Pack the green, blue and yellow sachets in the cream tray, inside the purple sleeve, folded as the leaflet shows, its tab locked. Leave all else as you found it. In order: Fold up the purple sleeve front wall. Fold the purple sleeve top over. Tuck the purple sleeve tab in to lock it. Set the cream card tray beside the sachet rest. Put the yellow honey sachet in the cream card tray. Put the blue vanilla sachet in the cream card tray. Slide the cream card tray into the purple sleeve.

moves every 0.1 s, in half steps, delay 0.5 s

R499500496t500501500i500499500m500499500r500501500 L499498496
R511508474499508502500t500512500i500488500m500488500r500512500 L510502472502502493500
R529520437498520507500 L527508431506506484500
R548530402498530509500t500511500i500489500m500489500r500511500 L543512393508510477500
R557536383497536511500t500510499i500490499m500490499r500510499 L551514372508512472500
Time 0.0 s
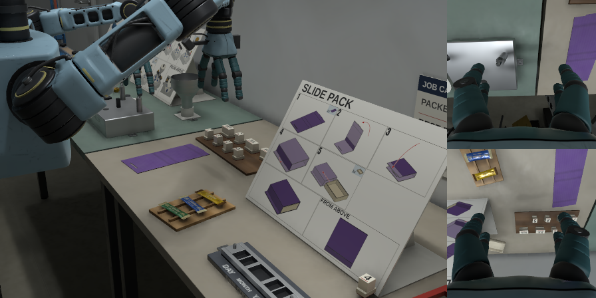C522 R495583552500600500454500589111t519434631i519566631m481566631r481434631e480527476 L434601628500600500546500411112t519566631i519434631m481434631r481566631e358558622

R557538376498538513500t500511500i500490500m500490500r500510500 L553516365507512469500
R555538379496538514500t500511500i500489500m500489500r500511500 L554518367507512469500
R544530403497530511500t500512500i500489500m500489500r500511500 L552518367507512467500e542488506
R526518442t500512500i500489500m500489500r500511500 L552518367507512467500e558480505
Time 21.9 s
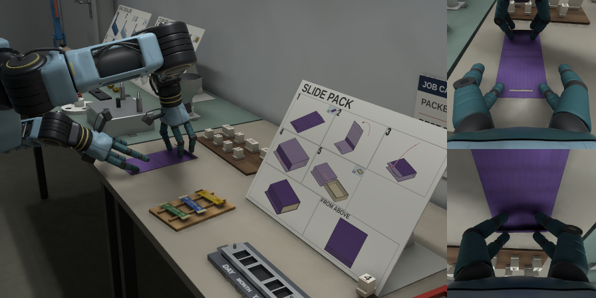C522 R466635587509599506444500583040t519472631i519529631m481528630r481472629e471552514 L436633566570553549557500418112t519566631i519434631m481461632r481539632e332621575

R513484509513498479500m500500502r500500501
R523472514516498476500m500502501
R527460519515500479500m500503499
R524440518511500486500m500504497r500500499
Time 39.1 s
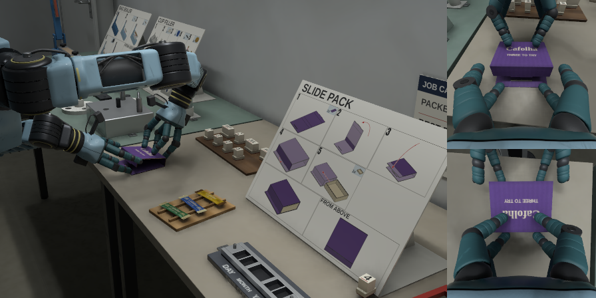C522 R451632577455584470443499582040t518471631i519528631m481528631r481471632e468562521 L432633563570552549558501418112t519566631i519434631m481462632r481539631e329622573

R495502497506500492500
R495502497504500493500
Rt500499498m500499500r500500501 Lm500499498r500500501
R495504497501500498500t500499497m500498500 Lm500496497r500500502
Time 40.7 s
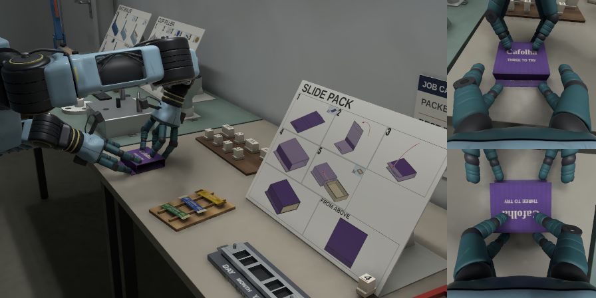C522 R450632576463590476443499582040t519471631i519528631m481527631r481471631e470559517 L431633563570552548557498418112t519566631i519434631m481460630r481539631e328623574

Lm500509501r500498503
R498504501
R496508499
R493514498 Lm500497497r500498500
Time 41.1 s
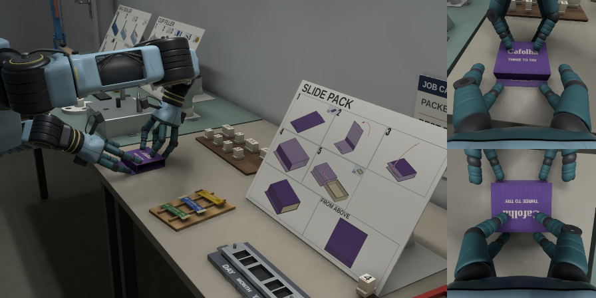C522 R450632576464590475444500583041t519472632i519530632m481529630r481473631e470559517 L431633563569552550558500419112t519566631i519434631m481461632r481540629e329623573

Lm500493496
Rt500500498i500499499m500499502r500499501 Lm500493496r500497499
Rt500499497i500497499m500498503 Lm500496496
Rt500499496i500496498m500495503 Lm500503500r500499501
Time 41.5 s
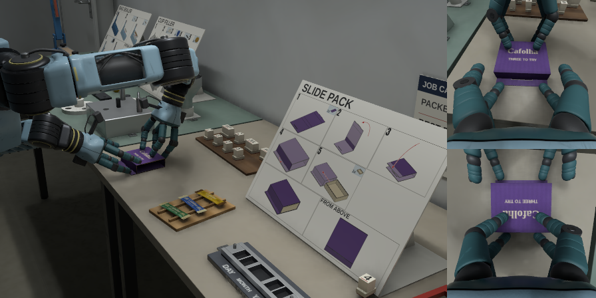C522 R450632576464590475444500583041t519472632i519530632m481529630r481473630e470559517 L431633563570552549558500418112t519566631i519434631m481461633r481539631e329623573

Rt499501497i500496499 L501512504m500506501r500500502
R496510495500498500500t499501500m500499502 Lm500506502r500498503
Rt500500502i500498501m500502501 L503514503r500496503
L503514503m500506502r500495503
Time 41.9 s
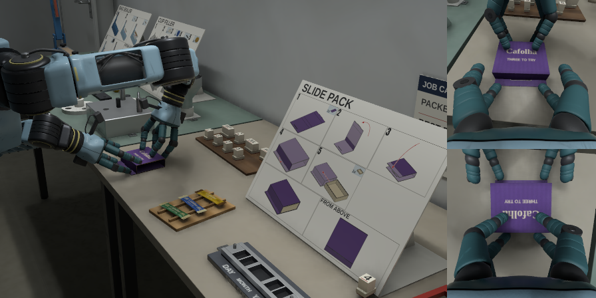C522 R450632576463590476444500583042t519471631i519529631m481528631r481472631e470560517 L432633563571552548557498418112t519566631i519434631m481455629r481538630e328623574

Rt501499504i500502502m500505497 Lm500507502r500496503
R500500500500500500500t501498505i500502502m500507497 Lm500508502r500497502
Rt501498506i500502503m500507497 Lm500509502r500498501
Rt501495505i500501502m500507497 Lm500509501r500499499
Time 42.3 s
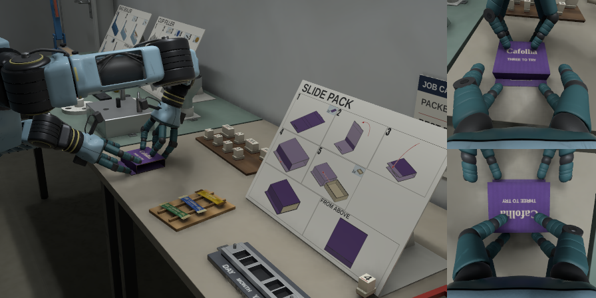C522 R450633577463590477444498583039t518472629i519527630m481526633r481472631e470560517 L431633563571552547557498418112t519566631i519434631m481459630r481538631e328623574

Rt501494502i500499500m500502499 Lm500508499r500500497
Rt500493497i500499498m500497501
Rt499491494i500499498m500495502
R500514494t498490493m500493503 Lm500497499r500498501
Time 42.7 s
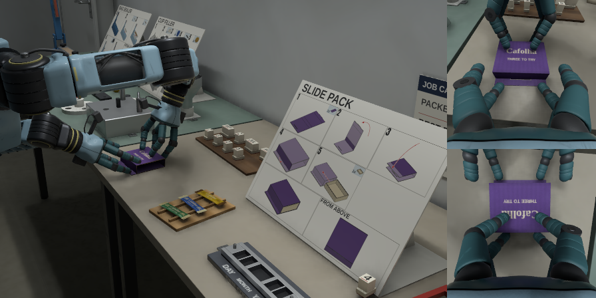C522 R450632577464590476444499583040t519473633i519530632m481531630r481472631e470559517 L431633563571552547557498418112t519566631i519434631m481462632r481538633e328623574

R499518490500498500500t498493493m500493503 Lm500495498r500497503
R499518490498498501500t499503498i500499500m500492503 L502512501m500494498r500494503
Rt500508502m500490501 Lm500495499r500493504
Rt501508504i500496500m500488499 Lm500500501
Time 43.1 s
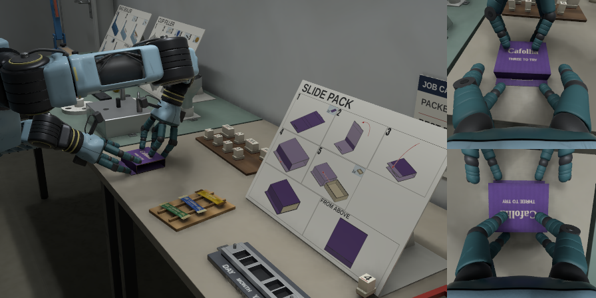C522 R450632577464590476444499583044t520468632i519529632m481532630r481472631e470559517 L431633563570552549558499418112t519566631i519434631m481464632r481540630e329623573

Rt501505503i500495501m500488497 L504514505m500503501r500495503
Lr500497501
Rt500503502i500498500m500501498 Lr500499499
R502502499500500500500t500505502i500496500m500509498 Lr500501497
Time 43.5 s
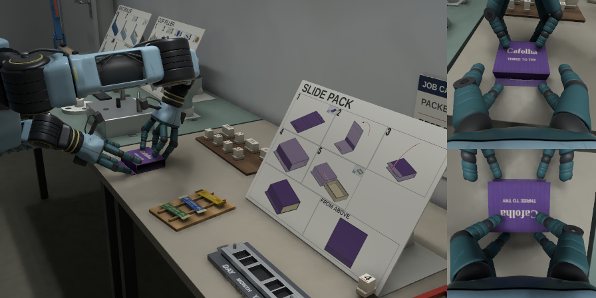C522 R450633577463590478444497583047t518466628i519530631m481530633r481472631e470560516 L431633563571552547557498418112t519566631i519434631m481458630r481537632e328623574

Rt500507503i500494500m500509498 Lr500505496
Ri500492499m500510498 Lr500505496
R499504502t500506501i500498500m500503500 Lm500501501r500505498
Rt500505499i500502500m500499501 Lm500501502r500505500
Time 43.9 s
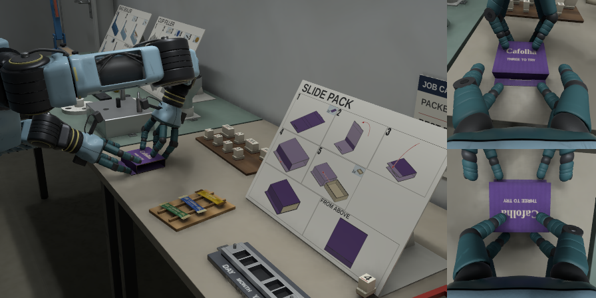C522 R450632576463590476444499583044t519470630i519531631m481522631r481472631e470560517 L431633563571552547556497417112t519566631i519434631m481461631r481537633e328623574

R494508502t499504496m500496501 Lm500501503r500502503
R492514500t499502494i500503500m500497501 Lr500496504
R489516499502500499500t499499494m500498501 Lr500493503
Rt499495497m500497502 Lm500500501r500493503
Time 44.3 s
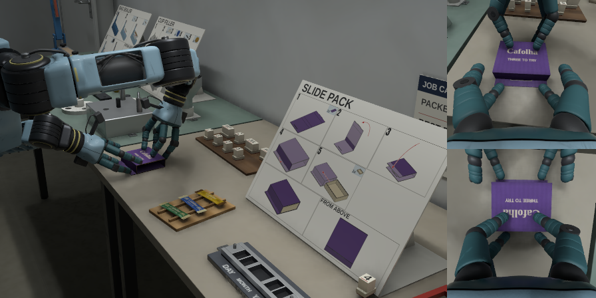C522 R451632576463590476444499583036t519473633i519525631m481532629r481472631e470560517 L432634563570552549558499418112t519566631i519434631m481462630r481539628e329623573

Rt500496502i500505501 Lm500500499r500493503
Rt501498504i500509502m500498503 Lm500501498r500495503
R494512495498498499500i500511503m500500503
Rt501500504i500512502m500500502 Lr500504498
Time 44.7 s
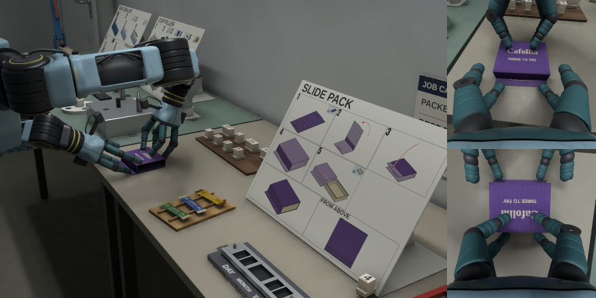C522 R450633577463590477444498583034t518475628i519526630m481528630r481472631e470560517 L431633563570552549558499418112t519566631i519434631m481461633r481538631e329623573

R495510497i500509501m500500501 L502514508t500495500i500505500m500482500r500518498
R501494502503496495500t500499500i500502500m500500499 L502502506r500520498
R507470504509490489500t500499498i500495499m500499499 L500484506504500505500t500495500i500505500
R518444497516468483500m500500499 L490460509502508508500t500495500i500505500
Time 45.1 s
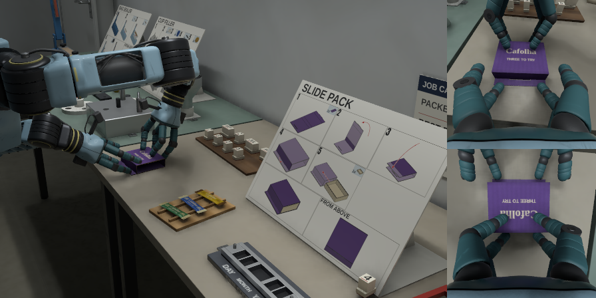C522 R450633577463590477444498583038t519473630i519527631m481528633r481472631e470560517 L432633562571552547557498418112t519566631i519434631m481462631r481536633e328623574

R526424482520442482500t500501499i500496499m500503499 L472436519499518511500t500495500i500505500e489482539
R509430468522414483500t500500501i500499500m500502499 L448430549494538523500t500499501i500503501m500502501r500499501e459468577
R488448462521398487500m500501499 L430432586491558534500t500492502i500514503m500515502r500485502e433448610
R465468460520388490500m500499499 L422434609490576545500t500497500i500505501m500505501r500495501e420428624
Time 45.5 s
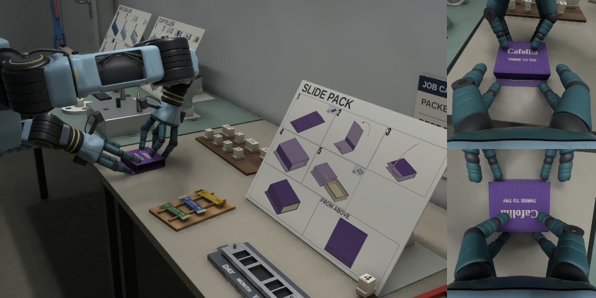C522 R450632577466591477442499582042t519473630i519531631m481528633r481472631e470559516 L432633564570553548557499418106t519561631i519439631m481448632r481548632e329623574

R451482461519386494500 L418434617492586548500t500489501i500515501m500514501r500486501e428410620
R442488461518386499500 L415438613499594552500t500503498i500495497m500491498r500509498
R438490460519386501500 L413444608507600557500i500493498
R438492460518384503500t500499501 L414454597517604557500
